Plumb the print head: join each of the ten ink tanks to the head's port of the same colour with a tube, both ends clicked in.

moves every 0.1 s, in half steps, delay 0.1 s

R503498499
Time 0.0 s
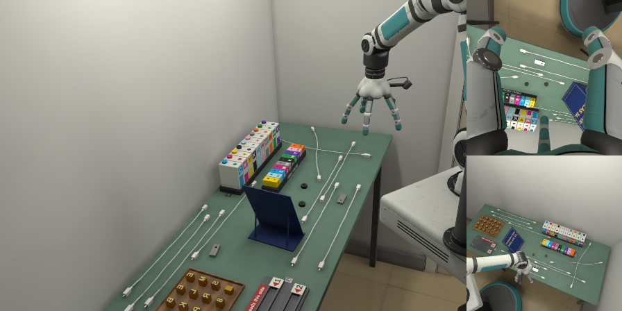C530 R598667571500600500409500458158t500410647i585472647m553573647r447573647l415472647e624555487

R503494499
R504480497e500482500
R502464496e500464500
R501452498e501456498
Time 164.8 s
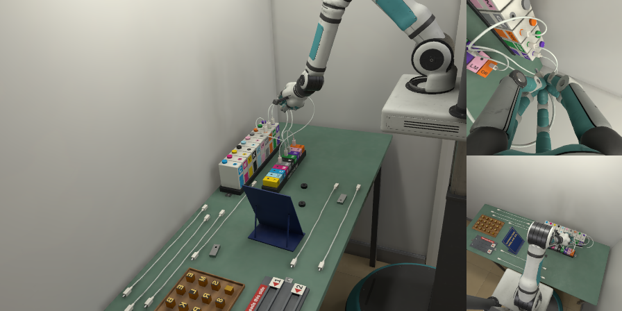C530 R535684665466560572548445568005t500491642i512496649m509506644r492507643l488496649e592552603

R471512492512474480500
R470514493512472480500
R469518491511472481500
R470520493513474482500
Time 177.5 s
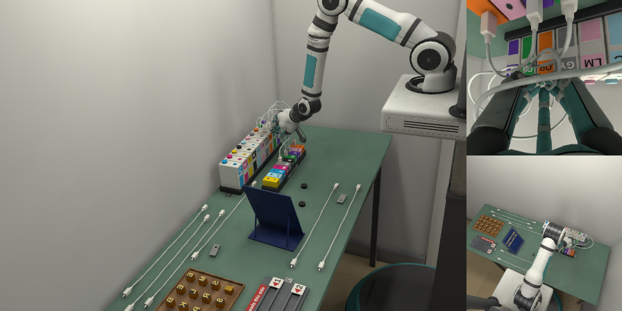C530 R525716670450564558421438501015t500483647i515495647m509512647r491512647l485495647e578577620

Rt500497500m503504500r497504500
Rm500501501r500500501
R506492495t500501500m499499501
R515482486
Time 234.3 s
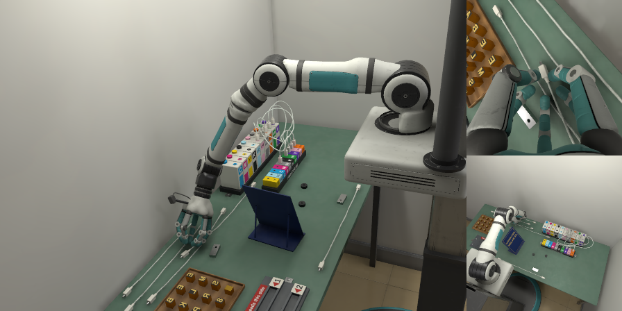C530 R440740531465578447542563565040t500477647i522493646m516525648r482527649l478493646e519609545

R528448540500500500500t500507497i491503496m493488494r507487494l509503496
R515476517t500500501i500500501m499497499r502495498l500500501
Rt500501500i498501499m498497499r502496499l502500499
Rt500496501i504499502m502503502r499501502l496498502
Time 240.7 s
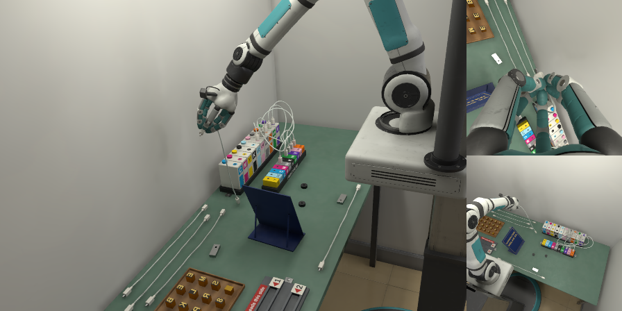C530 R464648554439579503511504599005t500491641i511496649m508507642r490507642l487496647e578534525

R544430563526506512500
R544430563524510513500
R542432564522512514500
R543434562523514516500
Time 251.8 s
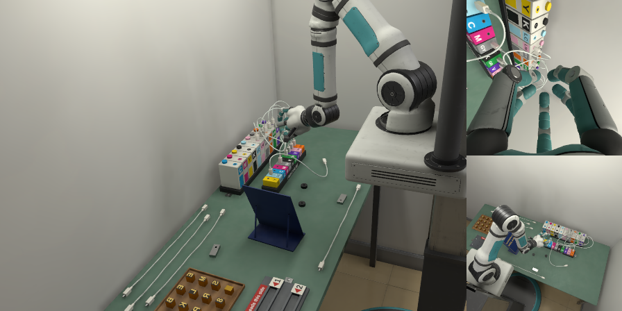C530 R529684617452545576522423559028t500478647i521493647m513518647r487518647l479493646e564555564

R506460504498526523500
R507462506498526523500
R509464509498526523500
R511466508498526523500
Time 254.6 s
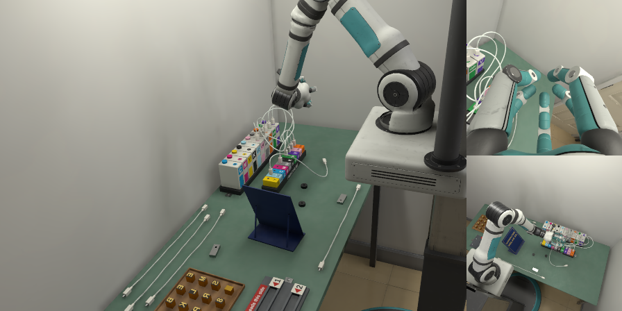C530 R552665642538530588585527454028t500478647i521493647m513518647r487518647l479493646e559554557

R513520514506526522500
R512520512506526522500
R511522510509528523500
R509522509509528523500
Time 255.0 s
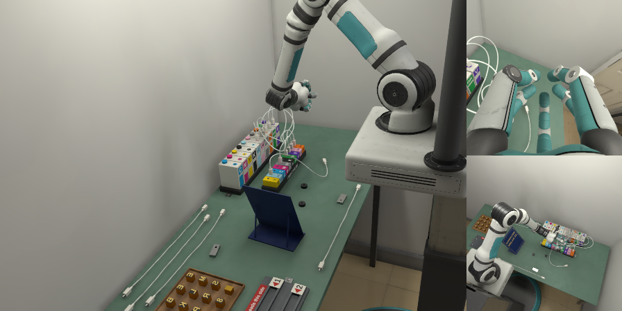C530 R555671645551534579565545439028t500478647i521493647m513518647r487518647l479493646e557558561

R507524510509526523500
R508524507508526521500
R508524507508528521500
R505526506509528523500
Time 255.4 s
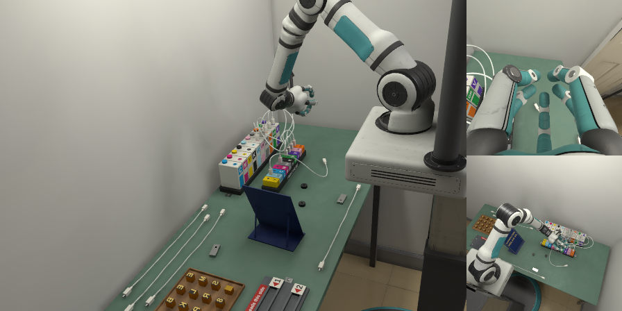C530 R557676646559538571545557432028t500478647i521493647m513518647r487518647l479493646e555563566

R505526506510526522500
R507526506509526520500
R506526504509528520500
R504526505509528520500
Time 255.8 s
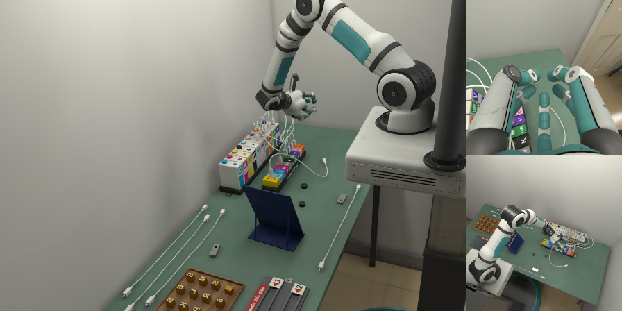C530 R558683648568544559517569429028t500478647i521493647m513518647r487518647l479493646e553569570

R504526505509528520500
R506526504509528520500
R506526504510528517500
R506526504510528517500
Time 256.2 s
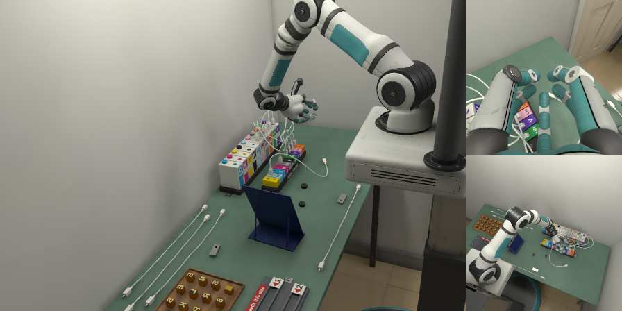C530 R558689649572550549494574433028t500478647i521493647m513518647r487518647l479493646e552574574

R505526506511528519500
R505528506510530517500
R506528504509530518500
R506528504509530518500
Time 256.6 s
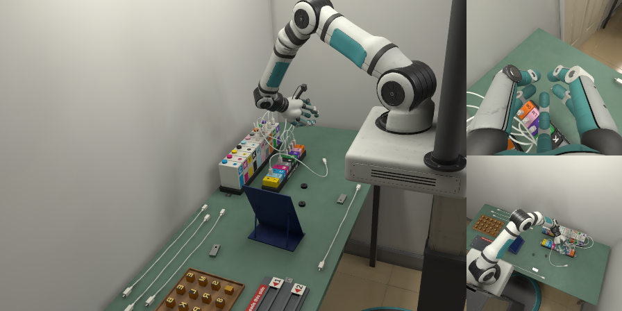C530 R560696650575557534467577445028t500478647i521493647m513518647r487518647l479493646e553580578

R507528506510530515500
R507528506510530515500
R506528504510530515500
R506528504510530515500
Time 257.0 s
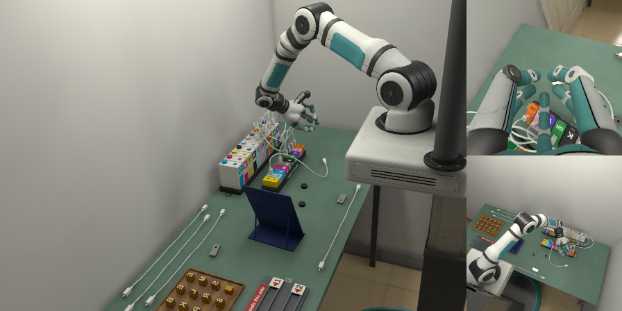C530 R561702651574563523449575459028t500478647i521493647m513518647r487518647l479493646e554585582

R509530505510530515500
R507530506510532515500
R508532503509532514500
R508532503508532512500
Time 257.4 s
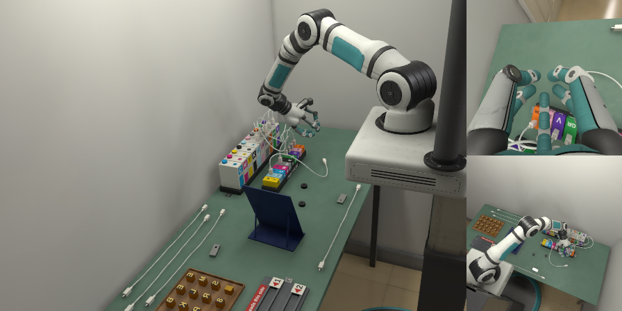C530 R562710652570571509431570482028t500478647i521493647m513518647r487518647l479493646e556591586

R511534504508532512500
R512536503508530512500
R514544502506520508500
R516548501503510505500
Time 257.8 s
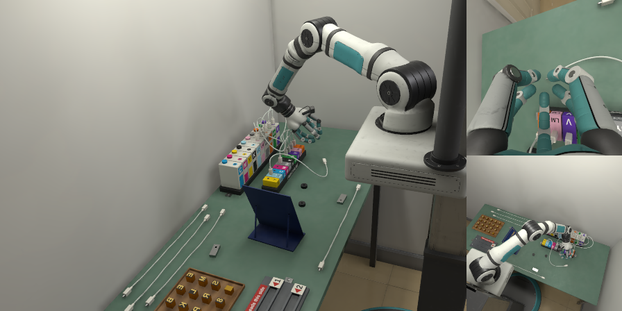C530 R564719652564576497424565502028t500478647i521493647m513518647r487518647l479493646e559598590

R510532498
R505508497
hold
hold
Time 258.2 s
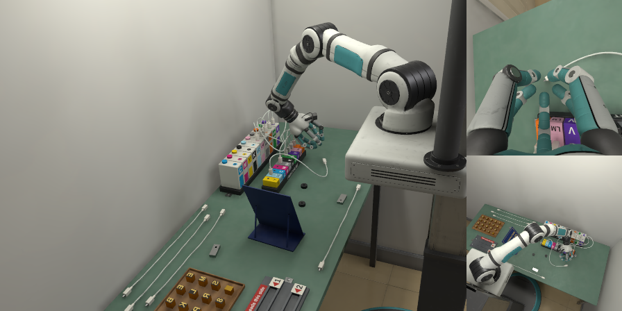C530 R566725652563577496423563505028t500478647i521493647m513518647r487518647l479493646e560603592

hold
R504488489500494496500
R508480480499486494500
R507486481496476491500
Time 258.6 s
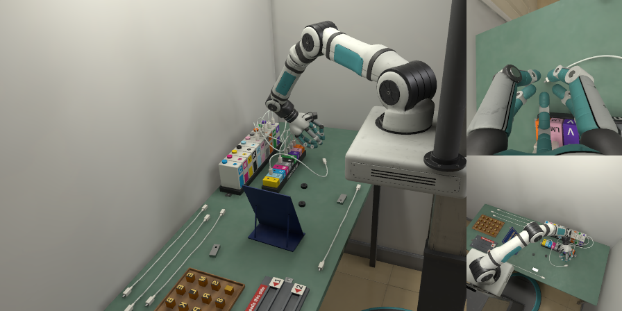C530 R566723651565576498424565502028t500478647i521493647m513518647r487518647l479493646e560602592

R505492487494470487500
R503498488494468487500
R502498490494468487500
R502496490494468487500
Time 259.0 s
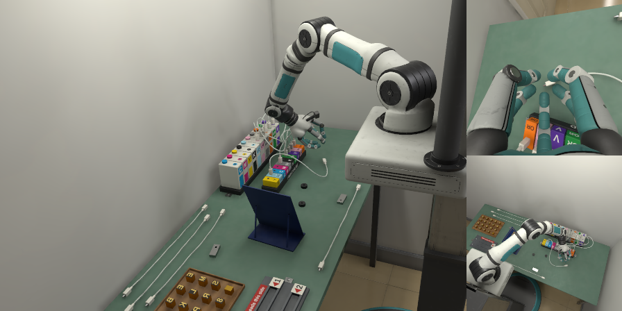C530 R567722649570571508430570485028t500478647i521493647m513518647r487518647l479493646e557598589

R504496489494468487500
R505498491493468486500
R505500491491468486500
R505498491491468486500
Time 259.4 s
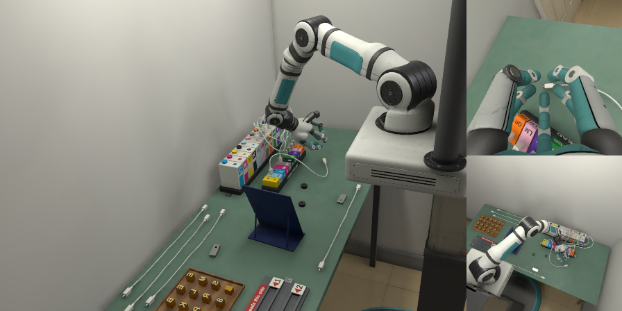C530 R568722648573564524446576463028t500478647i521493647m513518647r487518647l479493646e554596587

R505498491491468486500
R503498492490468489500
R505498491490468489500
R505498491490468487500
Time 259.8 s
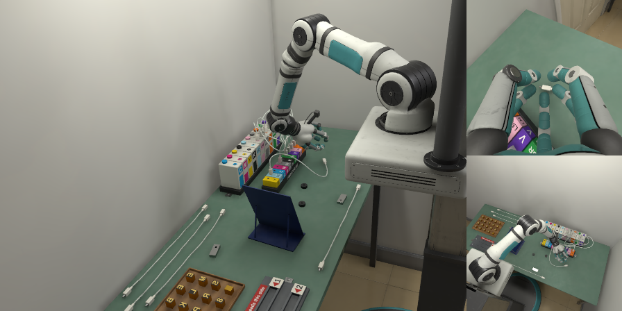C530 R568721647571559538465576446028t500478647i521493647m513518647r487518647l479493646e552594585

R505498491490468487500
R505498491490468487500
R505498491488470488500
R505498491488470488500
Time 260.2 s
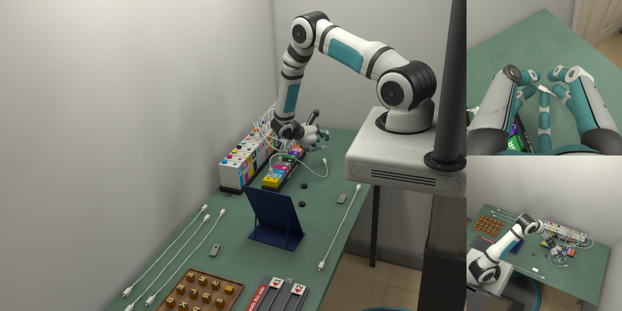C530 R569721645567557549485574435028t500478647i521493647m513518647r487518647l479493646e551592583

R505498491488468488500
R506498493488468488500
R506498493489470490500
R507498492487470491500
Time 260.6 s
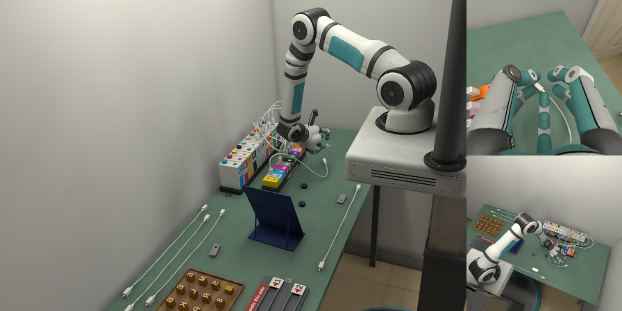C530 R569721644558556559511567426028t500478647i521493647m513518647r487518647l479493646e552589582

R506498490486468489500
R505498491486468489500
R506498493487470491500
R507498492487470491500
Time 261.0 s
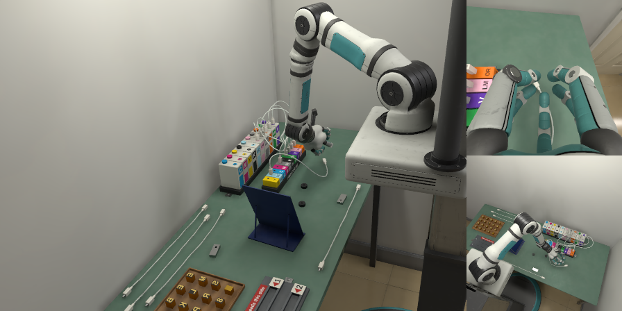C530 R570721643548558565532558425028t500478647i521493647m513518647r487518647l479493646e554586582

R507496492487468491500
R507498492487468491500
R507498492487468491500
R506498493487468491500
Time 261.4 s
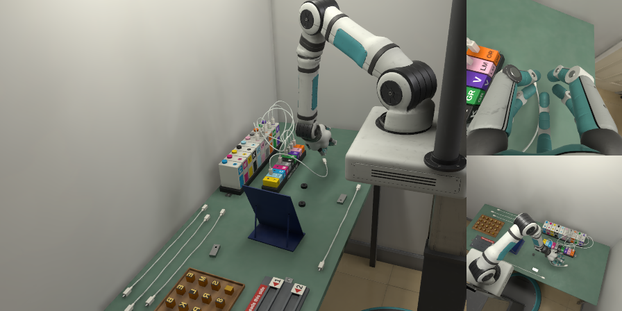C530 R571721641535563570556546431028t500478647i521493647m513518647r487518647l479493646e558582583

R506498490487468491500
R506498490488468493500
R507498492488468493500
R509500491488468493500
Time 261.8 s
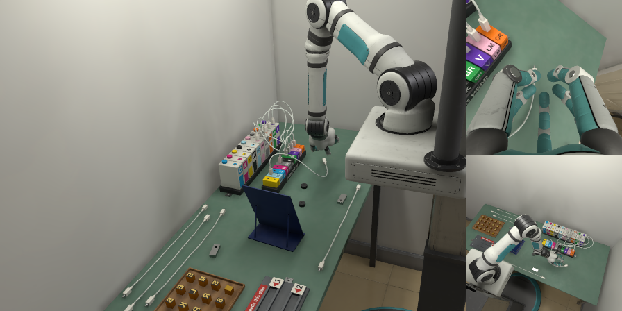C530 R571721639522568570575535443028t500478647i521493647m513518647r487518647l479493646e563578584

R509500491488468493500
R506502490488468493500
R506502490488466494500
R509502491490466494500
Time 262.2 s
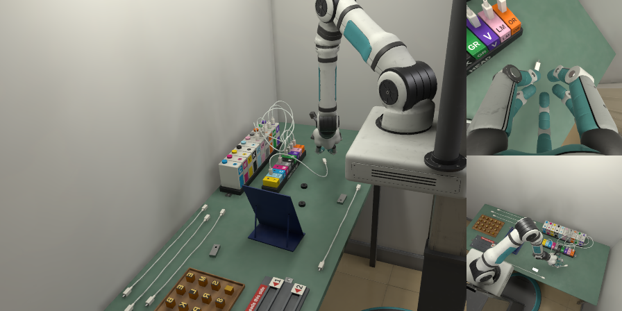C530 R572722637509573567589525461028t500478647i521493647m513518647r487518647l479493646e570575586

R511508490490470494500
R509528496494480496500
R509544500497492499500
R505532502500498500500
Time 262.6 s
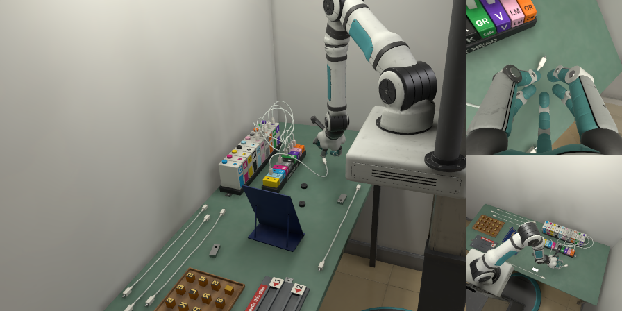C530 R574727636499577564595520477028t500478647i521493647m513518647r487518647l479493646e577575589

hold
R501498497
hold
hold
